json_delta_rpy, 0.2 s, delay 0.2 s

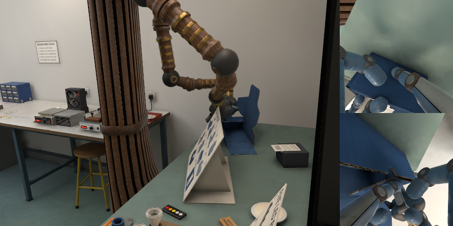R 434 195 96, 18 72 -66, -29 68 67, 13, tips 0 1 178, 34 0 132, 0 34 132, -34 0 133. L 478 282 36, -3 -57 -82, 29 78 -55, 18, tips 0 0 179, 34 0 132, -2 -37 131, -98 0 179. Base. Camera 308 -1533 629, -11 96 -27, 99 10 -5

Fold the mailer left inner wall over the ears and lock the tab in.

{"right": {"position": {"x": -0.1, "y": 6.5, "z": -16.6}, "rotation": {"roll": -0.3, "pitch": 0.8, "yaw": 0.3}}, "left": {"grip": 0.08}}
